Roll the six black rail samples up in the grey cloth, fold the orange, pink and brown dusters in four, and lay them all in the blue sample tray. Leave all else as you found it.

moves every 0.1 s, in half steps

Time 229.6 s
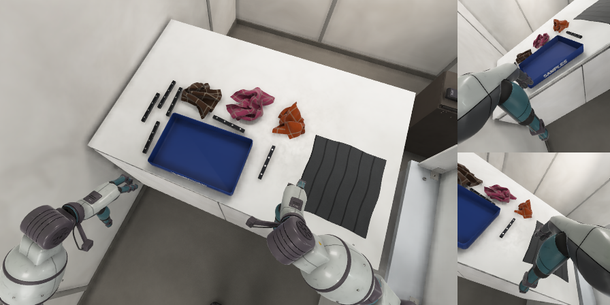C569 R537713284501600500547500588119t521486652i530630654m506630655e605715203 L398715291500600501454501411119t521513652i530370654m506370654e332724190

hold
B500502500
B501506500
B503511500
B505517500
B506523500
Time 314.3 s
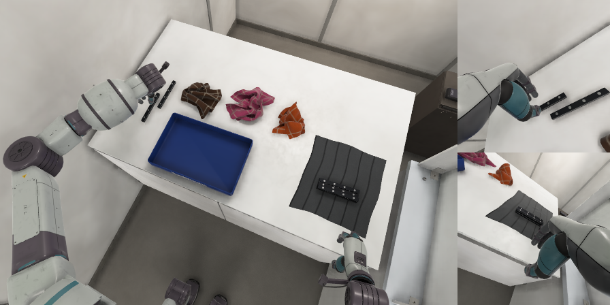C569 R583739248500600500547500588056t521520654i530596655m506597654e558755137 L399742411500600499592500461022t522463653i530421655m506421654e343681319

L496518501
L498508500
hold
hold
L500508500t500502500i500498500m500498500
L500514500t500504500i500496500m500496500
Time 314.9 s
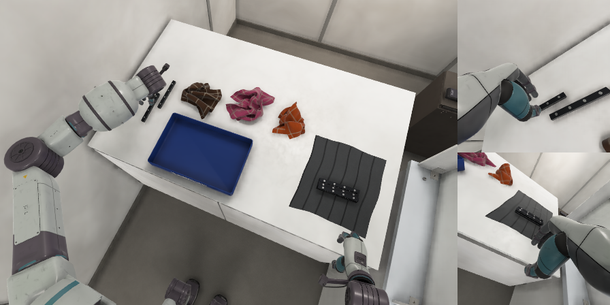C569 R583739248500600500547500588056t521520654i530596655m506597654e558755137 L399744411500600500592500461022t522463653i530421655m506421654e343682319

L502522502
L502526502t500502500
L502532502
L502530502
L500526502
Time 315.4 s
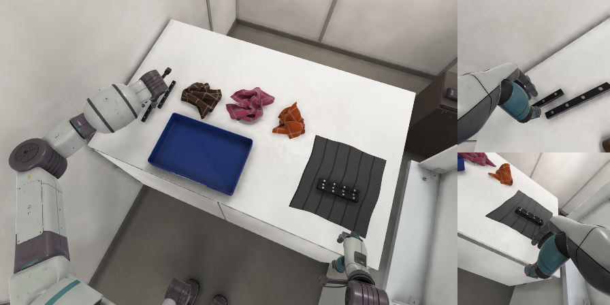C569 R583739248500600500547500588056t521520654i530596655m506597654e558755137 L399751411500600500592500461029t521467653i530417655m506417654e344685319

L500522502
L500518500
L502512500
L500510500
L500510500e500496500
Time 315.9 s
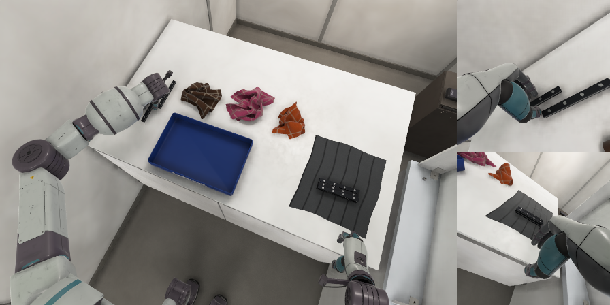C569 R583739248500600500547500588056t521520654i530596655m506597654e558755137 L399755412500600500592500461029t521467653i530417655m506417654e345687319

L500508500
L500508500
Li499500500
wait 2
Lt500496500i500504500m500503500
Lt500495500i500506500m500505500
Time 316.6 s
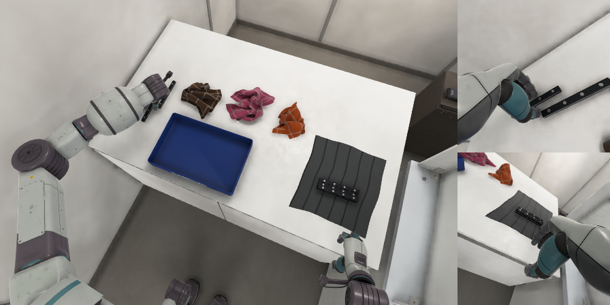C569 R583739248500600500547500588056t521520654i530596655m506597654e558755137 L399755412500600500592500461029t521467653i530417655m506418654e345686319

hold
Lt500495500i500507499m500505500
Lt500496500i500508499m500505500
Lt500496500m500505500
Lt500496500i500505500m500505500
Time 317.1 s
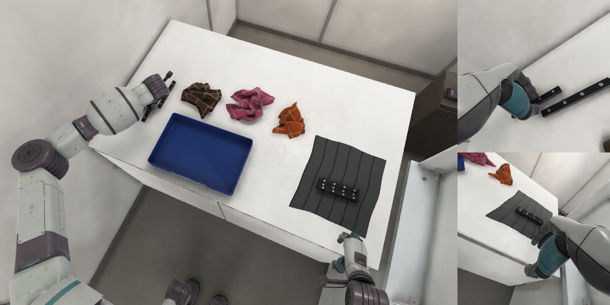C569 R583739248500600500547500588056t521520654i530596655m506597654e558755137 L399755411500600500592500461013t521459653i530426655m506426655e345686319

Lt500501500i500501500m500501500
L500508500t501493498i500505498m500502499
Lt502484494i500510496m500504497
Lt503477492i499514495m500507497
hold
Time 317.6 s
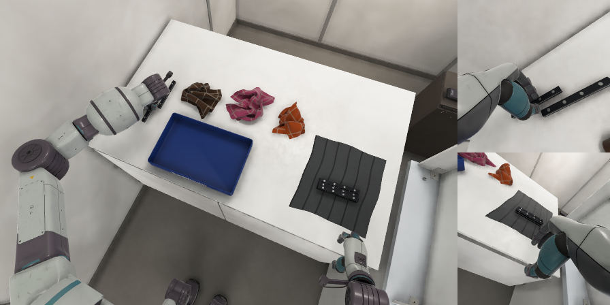C569 R583739248500600500547500588056t521520653i530596655m506597654e558755137 L399755411500600500592500461010t521458652i530428654m506427654e345686319

hold
Li500513495
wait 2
L498504500
L498500500
L498494500
L500486500
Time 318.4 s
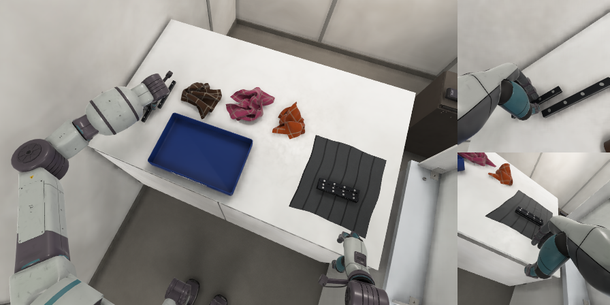C569 R583739248500600500547500588056t521520654i530596655m506597654e558755137 L399755411500600500592500461010t521458652i530428654m505427654e344686319

L502472500
L502462500
L502452500
L502452498
L500458498
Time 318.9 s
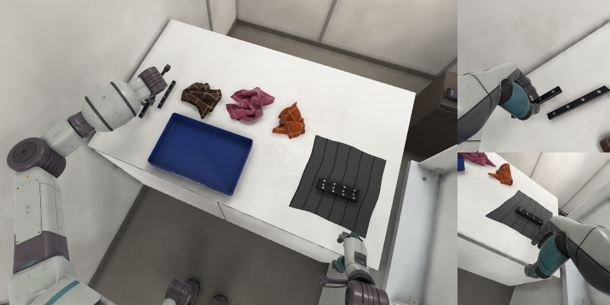C569 R583739248500600500547500588056t521520654i530596655m506597654e558755137 L400745411500600500592500461010t521458652i530428654m505427654e344683319

L500470500
L500484500
L500494500
hold
hold
L511488494500502500500e500490502
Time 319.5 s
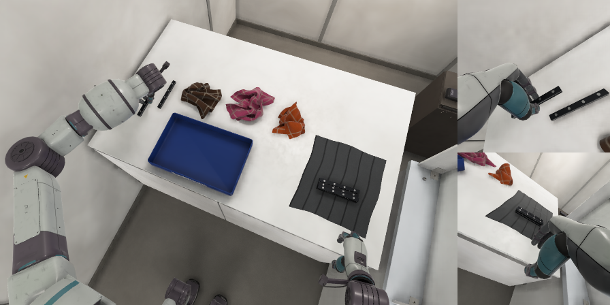C569 R583739248500600500547500588056t521520654i530596655m506597654e558755137 L400742411500600500592500461010t521458652i530428654m505427654e343682320

L525478486500506500500e500486502
L547468474500512500500
L568470464500516500500
L588480453500522500500
L599494449498524500500e524502511
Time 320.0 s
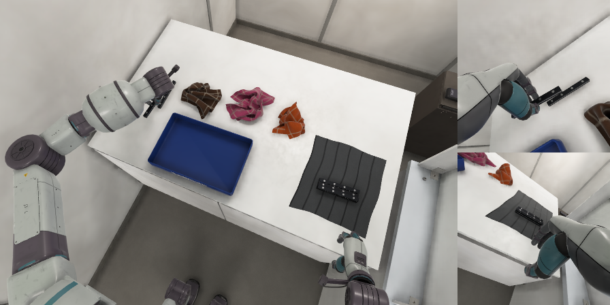C569 R583739248500600500547500588056t521520654i530596655m506597654e558755137 L413735404500600501587501451010t521458652i530428654m505427654e345680321

L606502446498526500500e532502514
L606502446498526500500e534504514
L604500446498528500500e540506516
L604498446498528500500e540510514
L604500446500526498500e546508515
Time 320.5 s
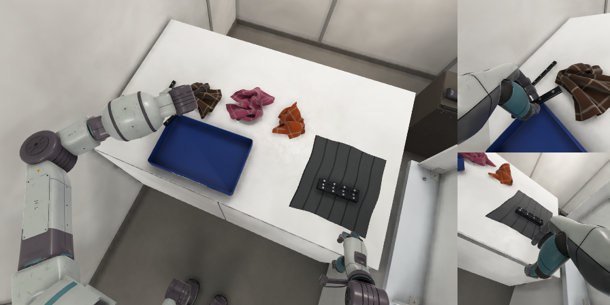C569 R583739248500600500547500588056t521520654i530596655m506597654e558755137 L439735390499600500573500432010t521458652i530428654m505427654e355682324

L604502446500526498500e550510515
L603500448500526500500t502479493m501507497e554508516
L603500448498526500500e558510515
L604500446498526500500e560504515
L604500446498526498500e561504513
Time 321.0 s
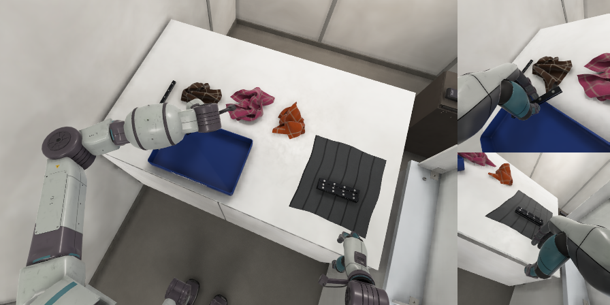C569 R583739248500600500547500588056t521520654i530596655m506597654e558755137 L466736376499600500555500417010t521458652i530428654m506427654e369684328

L604502446500528498500e565506512
L604502446500528500500e565506510
L604502446500526500500e570504509
L603500448500526498500e570502507
L603500448498526498500
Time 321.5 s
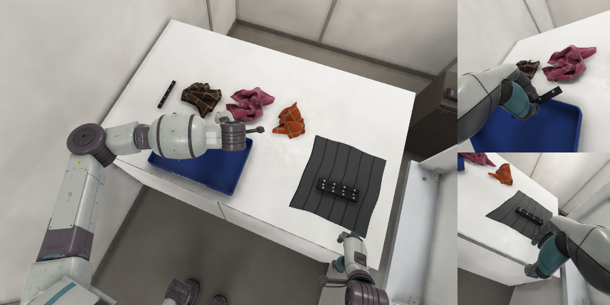C569 R583739248500600500547500588056t521520654i530596655m506597654e558755137 L492736362499600500534501406010t521458652i530428654m506427654e387685331

L604500446498526500500
L606500446500526500500e577504500
L606500446500528498500e578498498
L604500446500528498500e576498496
L602500446500526498500e577500492
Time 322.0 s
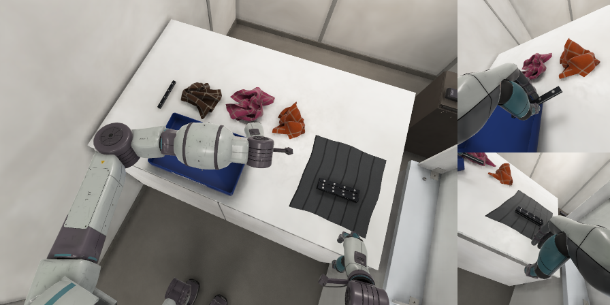C569 R583739248500600500547500588056t521520654i530596655m506597654e559755137 L519736349499600500511500401010t521458652i530428654m506427654e407685330

L604502446500526498500e579500488
L603500448500526498500e580500486
L604504446500524500500e583500483
L604504446500522498500e583500479
L606504446500522498500e584500475
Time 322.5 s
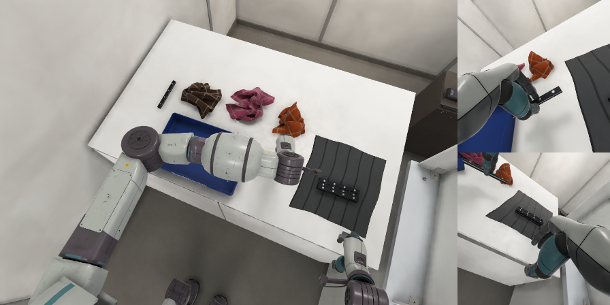C569 R583739248500600500547500588056t521520654i530596655m506597654e558755137 L545737335499600500489500401010t521458652i530428654m506427654e428685326

L603506448500520498500e582502473
L603508448498520498500e583502469
L603506448500518498500e584500463
L603508448500518498500e585500459
L603510448500516498500e586500455
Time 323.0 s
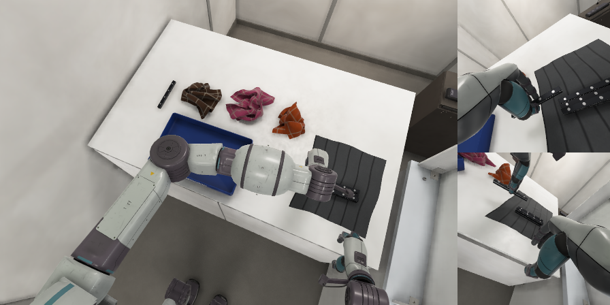C569 R583739248500600500547500588056t521520654i530596655m506597654e558755137 L572739321499600500473500404010t521458652i530428654m506427654e451685317

L603510448500516498500e584500451
L603510448500516498500e584502444
L594514452500514498500e575500445
L578520462500512498500
L549526477501508496500
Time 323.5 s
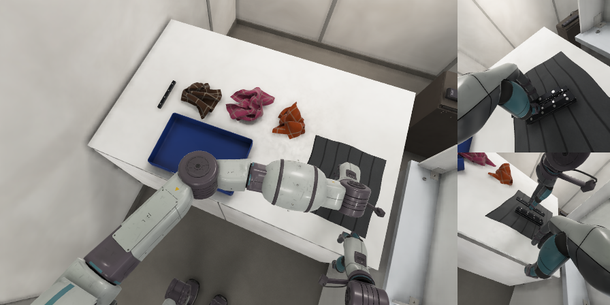C569 R583739248500600500547500588056t521520654i530596655m506597654e558755137 L596742308499600500460499408010t521458652i530428654m506427654e471685303

L522532490
L504528501
L500520502
L498512502
hold
